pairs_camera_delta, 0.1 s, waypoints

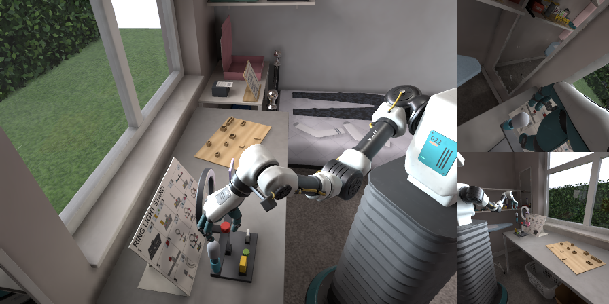R -15 211 760, 4 78 63, -95 23 -23, 50, tips 15 14 124, 23 79 125, 5 80 125, -10 40 66, -22 39 60. Base. Camera 1002, -4 -78 -63

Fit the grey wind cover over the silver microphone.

position x=+16 y=-8 z=-10 rotation rx=-0.2 ry=-0.2 rz=+0.3 grip=+1 thumb thumb_x=+0 thumb_y=+0 thumb_z=+0 index index_x=+0 index_y=+1 index_z=+0 middle middle_x=+0 middle_y=+0 middle_z=+0 ring ring_x=+0 ring_y=+0 ring_z=+0 little little_x=+0 little_y=+0 little_z=+0 | base forward=+0 left=+0 turn_left=+0.0
